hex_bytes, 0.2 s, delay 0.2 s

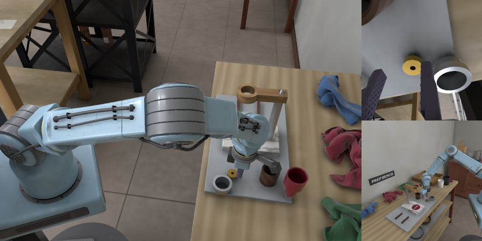R 170 826 562, 0 100 0, -26 0 -97, 46. Base. Camera 890, 0 73 68, 100 1 0

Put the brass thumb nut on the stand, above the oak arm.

7F87FA7F78008057575B7800800800
